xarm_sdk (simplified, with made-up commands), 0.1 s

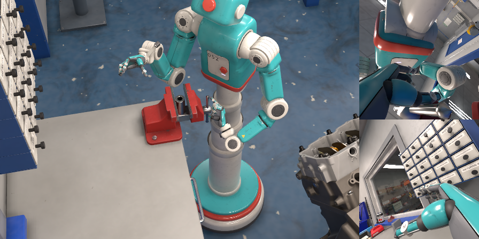R 376 -127 314, 74 67 6, 60 -69 41, 63, tips 10 -8 81, 14 69 82, 3 70 83, -8 70 80, -19 69 68. L 167 14 15, 20 -94 26, 85 4 -52, 31, tips 18 -8 84, 10 -69 82, 4 -29 49, -6 -27 43, -14 -26 39. Camera 1281 749 1661, -49 -38 -79, -57 82 -4
right.set_servo_cartesian([375.8, -127.5, 313.9, 81.9, -65.4, 139.8])
right.set_gripper_position(850)
right.move_thumb(9.8, -7.6, 81.3)
right.move_index(13.9, 69.4, 82.1)
right.move_middle(2.6, 69.8, 82.7)
right.move_ring(-8.3, 70.1, 80.3)
right.move_little(-18.6, 68.6, 67.6)
left.set_servo_cartesian([166.6, 13.6, 15.3, -63.9, 54.5, -146.0])
left.set_gripper_position(414)
left.move_thumb(17.8, -8.2, 83.7)
left.move_index(9.8, -69.2, 81.8)
left.move_middle(4.0, -28.8, 49.1)
left.move_ring(-6.3, -26.7, 43.4)
left.move_little(-14.1, -26.1, 38.9)

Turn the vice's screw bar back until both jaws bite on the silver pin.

right.set_servo_cartesian([376.3, -127.9, 313.8, 81.8, -65.5, 139.9])
left.set_servo_cartesian([192.9, 37.8, 24.9, -63.9, 54.5, -146.1])
left.set_gripper_position(672)
left.move_thumb(15.8, 11.8, 79.7)
left.move_index(9.8, -69.3, 82.0)
left.move_middle(4.0, -28.7, 48.6)
left.move_ring(-6.4, -26.7, 42.8)
left.move_little(-13.6, -26.1, 38.6)
